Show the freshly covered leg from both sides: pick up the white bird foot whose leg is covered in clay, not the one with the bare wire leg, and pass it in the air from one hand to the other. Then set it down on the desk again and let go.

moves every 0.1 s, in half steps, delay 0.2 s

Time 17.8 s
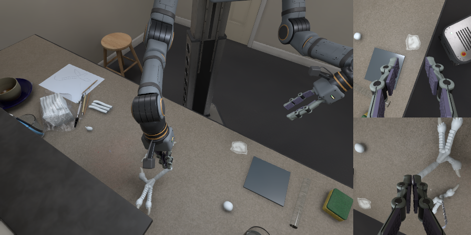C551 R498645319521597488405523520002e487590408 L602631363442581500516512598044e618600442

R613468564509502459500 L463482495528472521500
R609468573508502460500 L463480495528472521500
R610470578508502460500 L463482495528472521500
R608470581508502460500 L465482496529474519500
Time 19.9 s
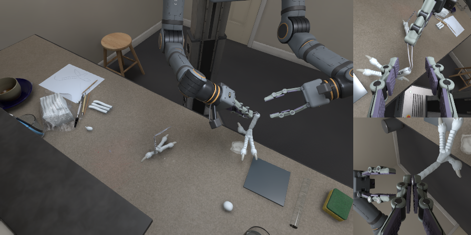C551 R560627355583555500448578534002e497610434 L581621358414551502473451583045e615598437

hold
hold
L487506500
L474514496502500501500
L456524496504498501500
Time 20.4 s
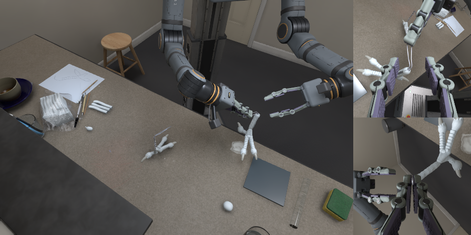C551 R560627355584555500448579534002e496610434 L581621359414551502473451583045e615598438

L448528495
L449528500502498501500
R501496503 L455524500501500503460
L469516503500500500460
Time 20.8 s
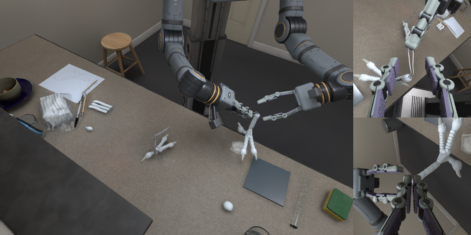C551 R560627355583555500448579534002e496610434 L573626357414550502473449582044e609598437

L480510503500500500460
L490504503500500500460
L494502504500500500500
hold
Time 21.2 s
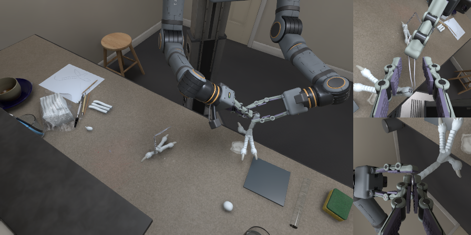C551 R560627355584555500448579534002e496610434 L568629357413550503473449582029e607598437

hold
hold
hold
hold
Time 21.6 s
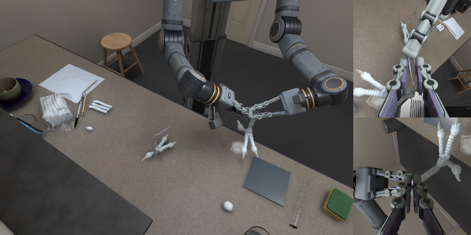C551 R560627355583556499448578534002e496610434 L567629358413550503474449582011e607598437

hold
R501498503500500500500
hold
hold
hold
R501498503500500500500
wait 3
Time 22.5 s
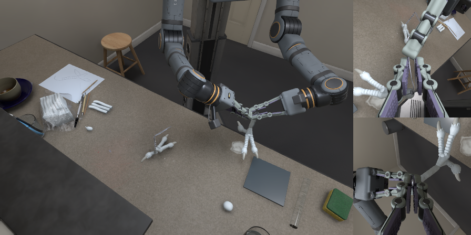C551 R560627354583556498448579533002e496610434 L567629357413550503473449582011e607598437

hold
R500498504500500500530
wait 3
R501498503
hold
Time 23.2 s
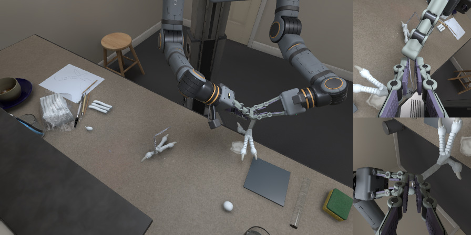C551 R560627355583555498448579533015e496610434 L567630357413550503473449582010e607598437

L501496503
hold
R492492504
R480480507503498499500
R460468510
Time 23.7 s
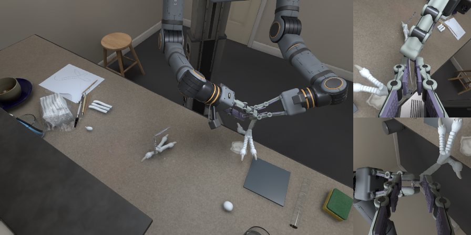C551 R560627355583555499448579533036e496610434 L567629357413550503473449582010e607598437

R439458514
R429456518
R430460523
R442468523
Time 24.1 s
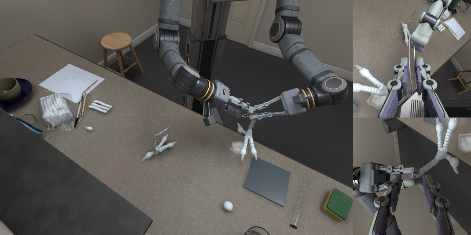C551 R554623356583555500448579534036e490609434 L567629357413550503473449582010e607598437

R459476519
R476484512
hold
hold
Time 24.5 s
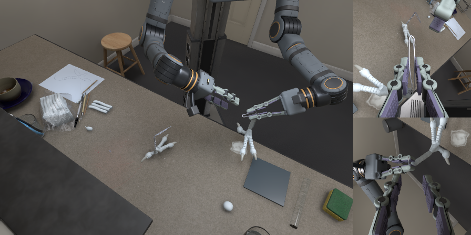C551 R543617359583555500448579534036e477606436 L567629357413550503473449582010e607598437

hold
hold
hold
hold
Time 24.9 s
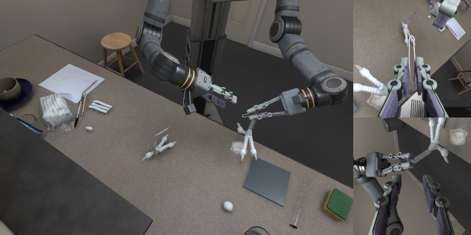C551 R541616359584555500448579534036e475605436 L567629357413550503473449582010e607598437

hold
R499500502
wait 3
L494510504
L485524507498502499500
L471542508498504499500
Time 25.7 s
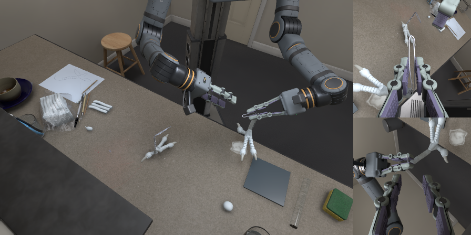C551 R541617359584555500448579534036e475605436 L567629357413550503473449582010e607598437

L464554510496506499500
L466562511496506499500
L470562510
L478556507498504499500
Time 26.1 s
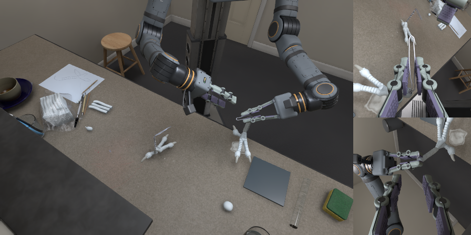C551 R541617359583555500448579534036e475605436 L563636358414550504475450583010e605597437

L487550506498502499500
L494542504
L499536504
L501526503
